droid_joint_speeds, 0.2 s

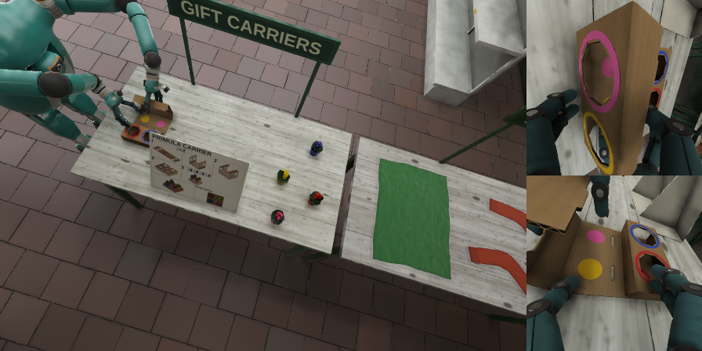R joints 117 14 -118 111 -134 90 33, 472 -7 40, 79 -19 -58, 5 -93 37, 101, tips 0 -59 146, 12 59 147, -12 59 146. L joints 94 55 -84 85 -64 51 -50, 548 62 74, 2 -55 -84, 1 -84 55, 78, tips 0 36 148, 12 -59 146, -12 -59 146. Torso joints 447. Base. Camera 1196 -585 1240, 0 39 -92, 95 30 12

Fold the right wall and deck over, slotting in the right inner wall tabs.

[0.00, 0.00, 0.00, 0.00, 0.00, 0.00, 0.00, 0.16, 0.000, 0.000, 0.000, 0.000, 0.000, 0.000, 0.000, 0.000, 0.000, -0.11, -0.07, -0.03, -0.11, 0.07, -0.06, -0.19, 0.32, 0.000, 0.018, 0.000, 0.000, 0.011, 0.000, 0.000, 0.000, 0.000, -0.001, 0.000, 0.000, 0.00]
